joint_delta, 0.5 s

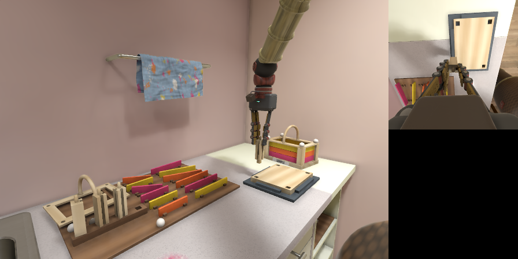R joints 34 29 19 79 1 52 50, 581 -369 163, 1 1 -100, -100 -9 -1, 23. Torso joints 329. Base. Camera 115 313 351, 78 -60 -18, -61 -79 -1

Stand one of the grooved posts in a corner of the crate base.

R578598474395496530425489
